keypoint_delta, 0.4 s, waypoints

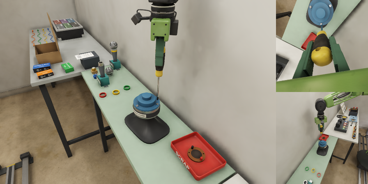R 64 238 509, 0 100 0, 21 0 98, 32. Base. Camera 530, -1 57 82, 100 2 0

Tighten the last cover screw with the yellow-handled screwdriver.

R495494518520500532481500466 B500500500
